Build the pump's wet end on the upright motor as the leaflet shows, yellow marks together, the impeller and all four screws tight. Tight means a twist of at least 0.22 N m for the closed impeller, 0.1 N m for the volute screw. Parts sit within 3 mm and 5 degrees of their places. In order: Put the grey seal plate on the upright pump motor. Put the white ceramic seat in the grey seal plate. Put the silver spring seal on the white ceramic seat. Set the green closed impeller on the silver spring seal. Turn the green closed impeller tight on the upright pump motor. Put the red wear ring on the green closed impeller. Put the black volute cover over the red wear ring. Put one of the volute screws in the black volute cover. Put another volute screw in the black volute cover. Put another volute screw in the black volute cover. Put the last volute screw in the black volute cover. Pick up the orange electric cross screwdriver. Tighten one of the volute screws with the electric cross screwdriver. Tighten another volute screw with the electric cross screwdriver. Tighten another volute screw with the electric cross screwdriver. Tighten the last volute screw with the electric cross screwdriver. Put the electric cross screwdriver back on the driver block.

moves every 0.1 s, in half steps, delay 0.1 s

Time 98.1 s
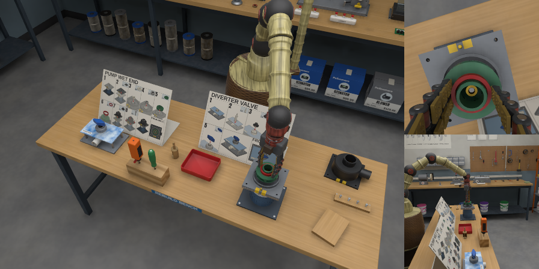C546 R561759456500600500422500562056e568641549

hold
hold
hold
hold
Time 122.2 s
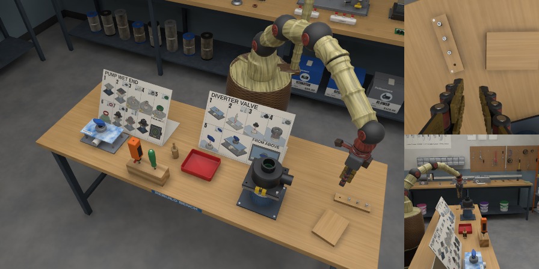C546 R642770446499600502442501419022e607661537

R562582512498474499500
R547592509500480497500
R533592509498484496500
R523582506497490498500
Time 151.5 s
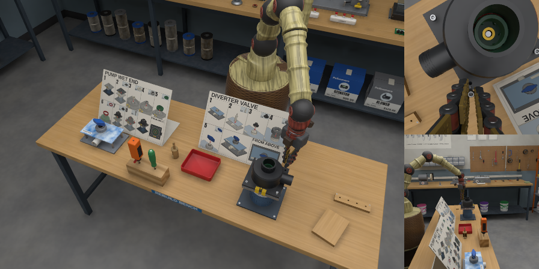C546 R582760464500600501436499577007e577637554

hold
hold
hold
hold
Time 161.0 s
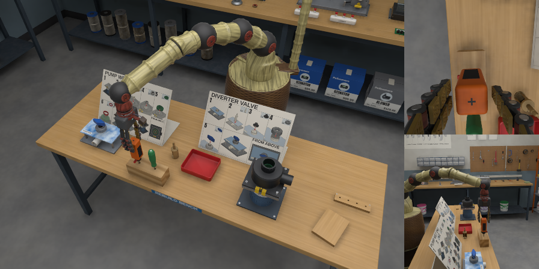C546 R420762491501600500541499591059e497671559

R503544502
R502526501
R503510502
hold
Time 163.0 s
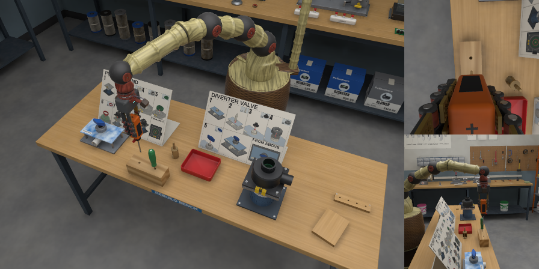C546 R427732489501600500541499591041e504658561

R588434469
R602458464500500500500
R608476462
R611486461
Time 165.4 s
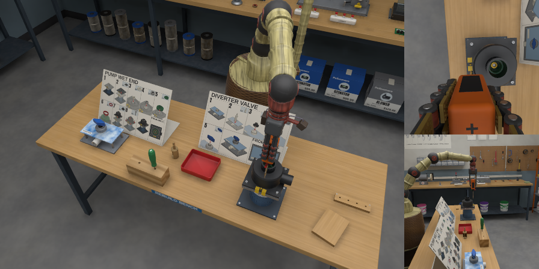C546 R558715439500600500542499591041e566641544

R545564485
R518560496498500499500
R502536501
R495512504
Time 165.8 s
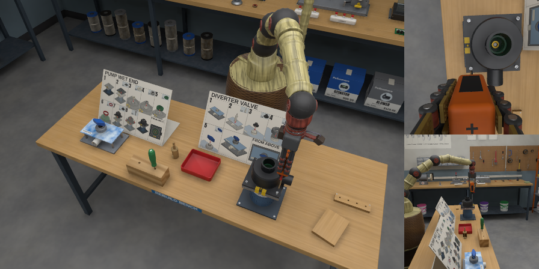C546 R570728434500600501542499591041e571646540

hold
hold
hold
hold
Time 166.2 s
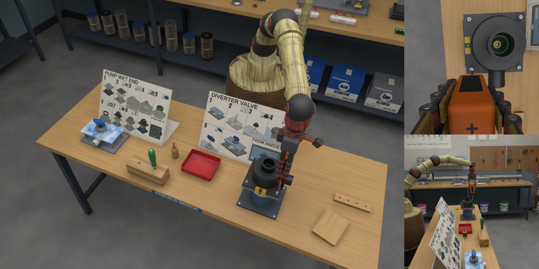C546 R570730434501600500542500591041e571646540

hold
R497494505
R494496505
hold
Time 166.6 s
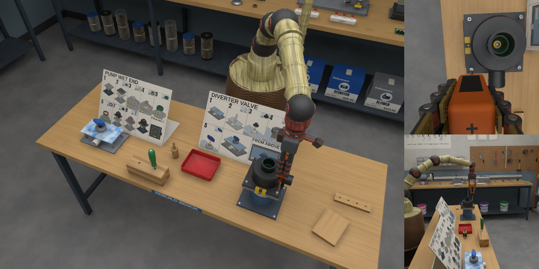C546 R570730434501600500542500591041e571646540

R495494504
hold
hold
R498496503
R498502503
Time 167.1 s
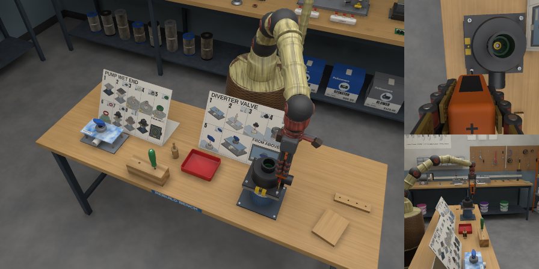C546 R569730435501600500542500591041e571646540

R499506504
R499508504
R498508503
R498508503
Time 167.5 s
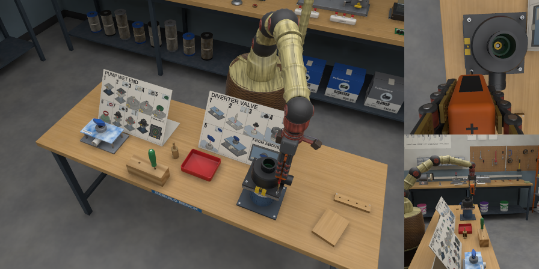C546 R569732435501600500542500591041e571646540

R498510503
R498512503
R498514503
R498516503502502501500
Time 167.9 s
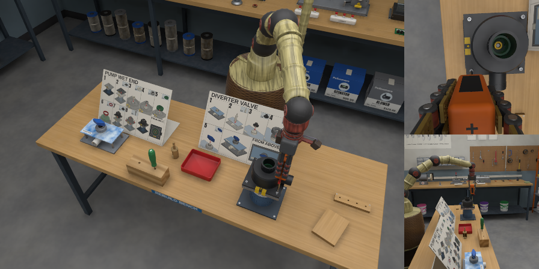C546 R569732435501600500541500591041e571647539

hold
hold
hold
R497516505
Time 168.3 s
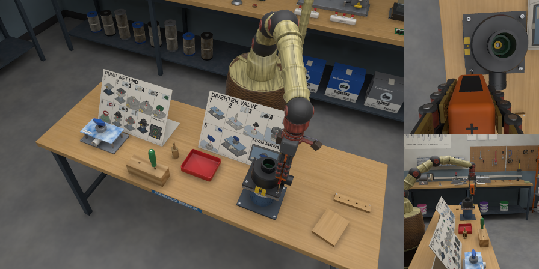C546 R569733435501600500542500591041e571647539

hold
R497516505
hold
hold
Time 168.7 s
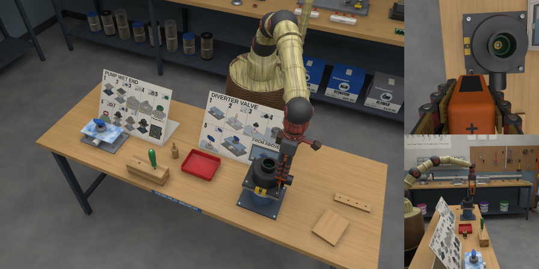C546 R569733435501600500542500591041e571647539

R497516505
hold
hold
R497516505
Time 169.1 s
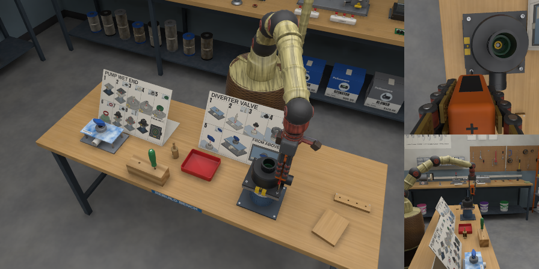C546 R569733435501600500542500591041e571648539

hold
hold
hold
R497516505
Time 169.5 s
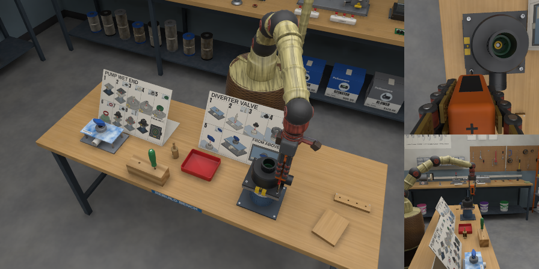C546 R569733435501600500542500591041e571648539

hold
hold
R497516505499502502500
hold
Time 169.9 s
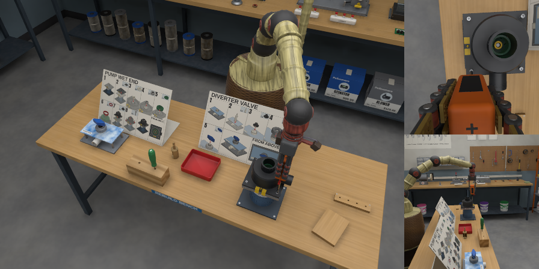C546 R569733435501600500542500591041e571648539

hold
hold
R496516502
hold
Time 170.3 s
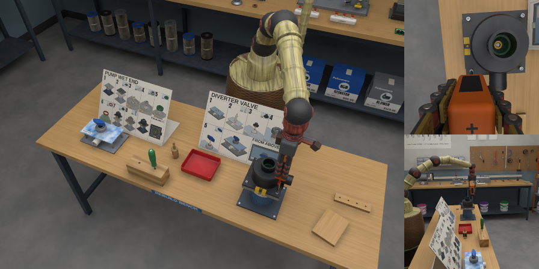C546 R569734435501600500543500590041e571647539

hold
hold
hold
hold
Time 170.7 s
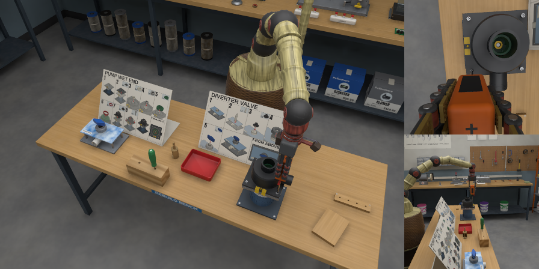C546 R569734434501600500543500590041e571648539

hold
R497514505
hold
hold
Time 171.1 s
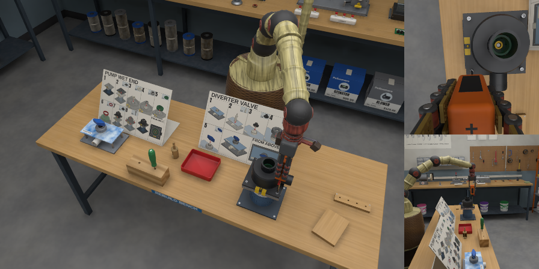C546 R569734434501600500542500591041e571648539

R498516503
R498496503500502500500
hold
hold
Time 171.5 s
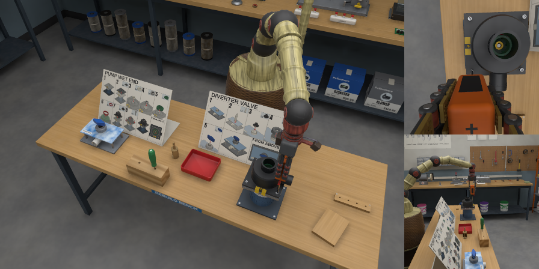C546 R569734434501600500541500591041e571648539

hold
hold
R498484503
R498470503
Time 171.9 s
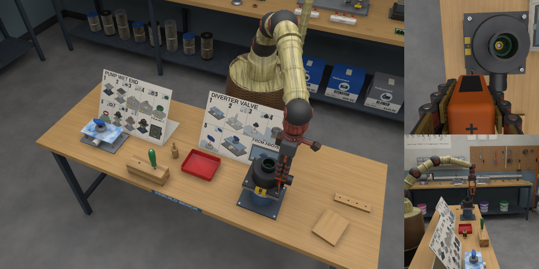C546 R569734434501600500541500591041e571647539

R497440505
R495404511
R490366525497502500500
R485392548
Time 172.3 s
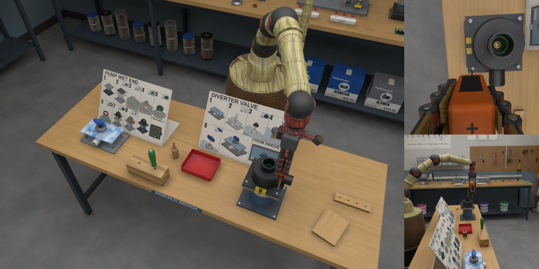C546 R569721435501600499542501591041e571644542

R476430564
R470450574
R464474589
R461488600
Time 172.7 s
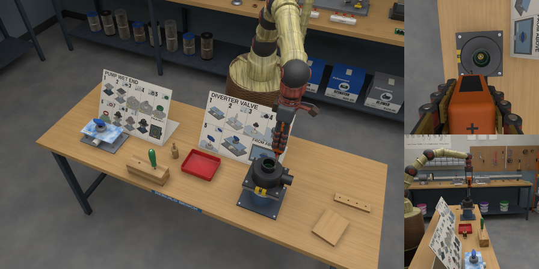C546 R563707451501600499542501591041e569629558

R461504603
R465520598
R470546584
R475566566503500502500
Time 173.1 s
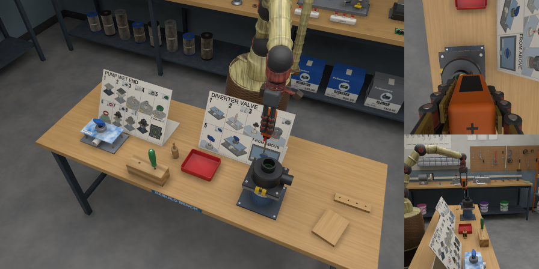C546 R557710469501600499542501591041e567622571

R483576542
R491574523
R496554512
R500530507
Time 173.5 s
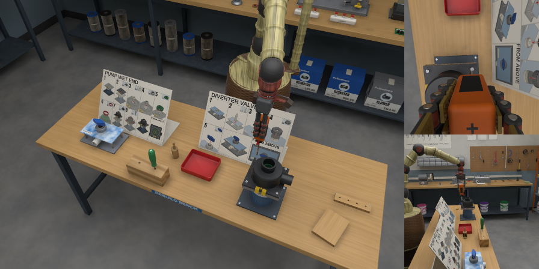C546 R553727477500600500542500591041e567621575

R499508504
hold
hold
hold
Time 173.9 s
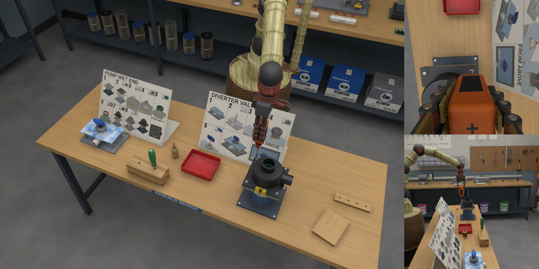C546 R553730477500600500542500591041e566622575

hold
hold
R500494503
hold
hold
R500496503
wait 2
R500498503
R502502501
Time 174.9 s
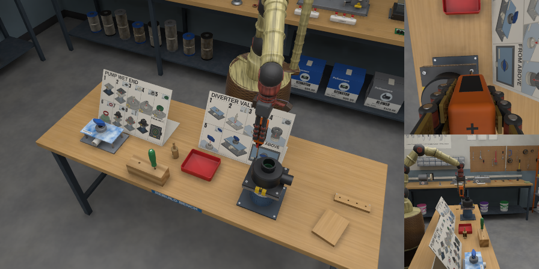C546 R554730477500600500542500591041e567622575

R503508502
R500510503
R500510503
R499508502
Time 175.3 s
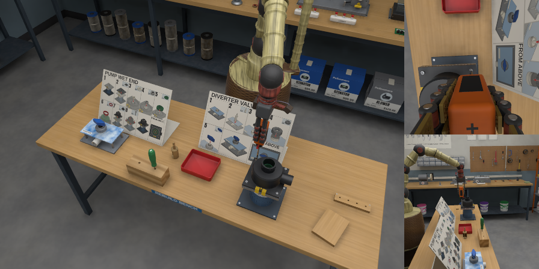C546 R554732477500600500542500591041e567623574

R499510502
R499512502
hold
R499514502
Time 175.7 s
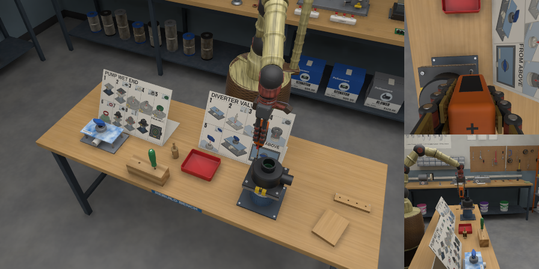C546 R554732477500600500542500591041e567623573

hold
R499514504
hold
hold
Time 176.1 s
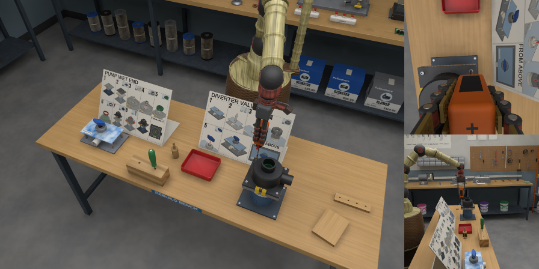C546 R554733477500600501542499591041e566623572

hold
hold
R499512504498502499500
hold
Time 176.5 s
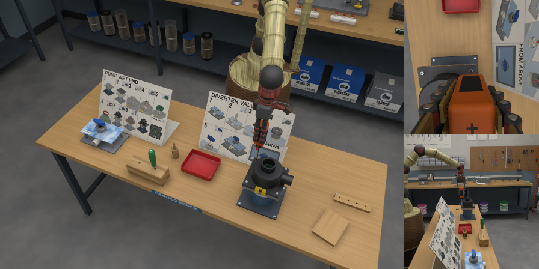C546 R554733477500600501542500591041e567623573

R499512504
hold
R500512503
R500514503
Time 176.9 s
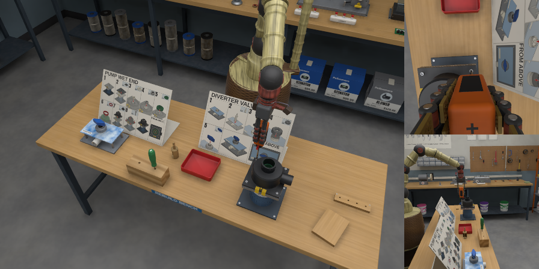C546 R554733477500600500543500590041e566623573

hold
hold
hold
hold
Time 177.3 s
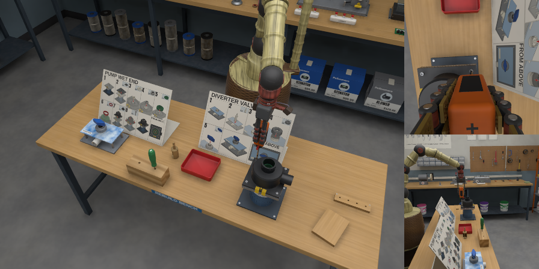C546 R554733477500600501543500590041e567623572

hold
R499512504
R499512504
R499514504
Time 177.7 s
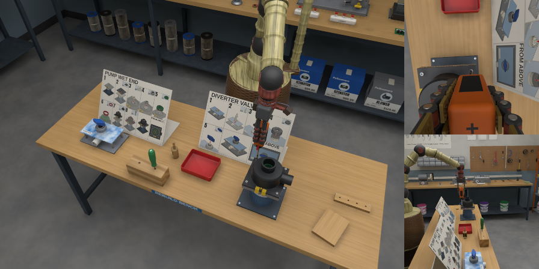C546 R554733477500600501543500590041e567623572

hold
hold
hold
hold
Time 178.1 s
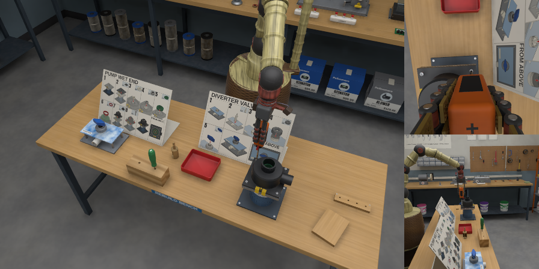C546 R554734477500600500543500590042e566624572

R499512504498502499500
hold
R499514504
hold
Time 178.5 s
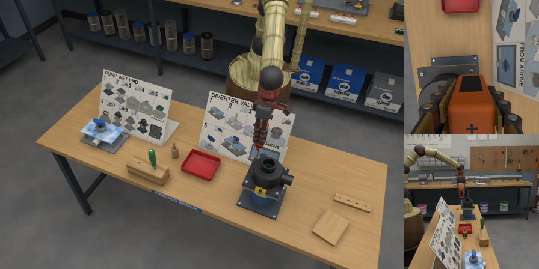C546 R554734477500600500543500590041e566623572

hold
R499496502500500500500
hold
hold
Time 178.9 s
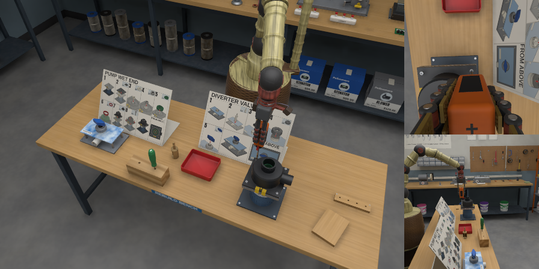C546 R554734477500600501541499591041e566624572

hold
hold
R499484504
R498468503
R497438500
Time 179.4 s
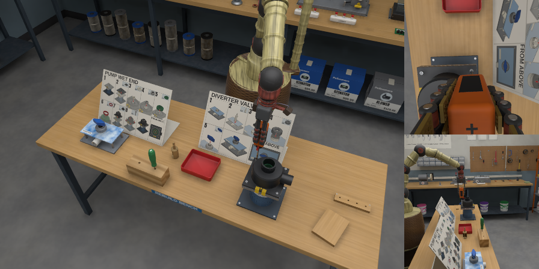C546 R554734477500600501541499591041e567623573

R495404494
R484378474
R477424459
R464464423
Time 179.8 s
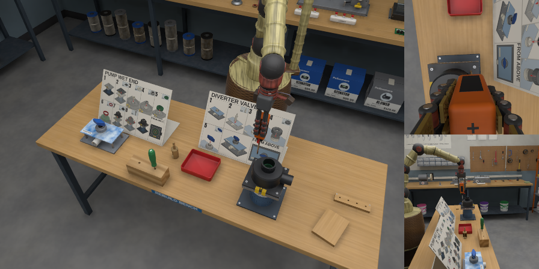C546 R553719475500600499542501591041e567620576

R455494404
R452518405
R458532421
R470548449
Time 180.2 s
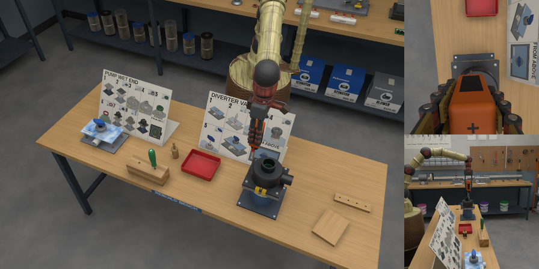C546 R545716456500600502542498591041e562630559

R484560474
R494552491
R500534500
R500514503
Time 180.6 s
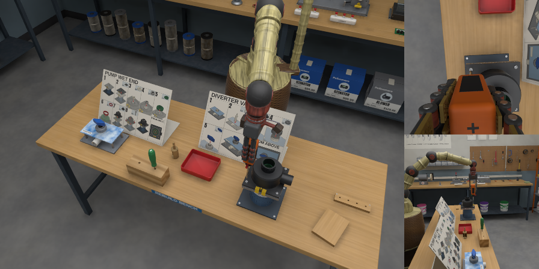C546 R540727448500600501542499591041e559638550

hold
hold
R500496503
R502502504
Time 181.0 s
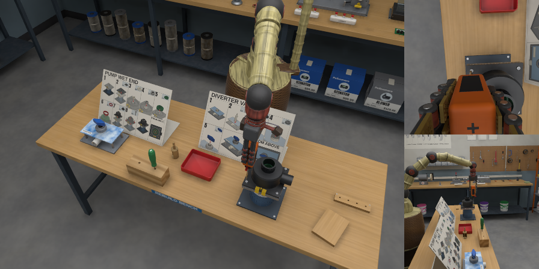C546 R540730448500600500542500591041e559638550

R504506505
R504510505
R502508504
R500508503
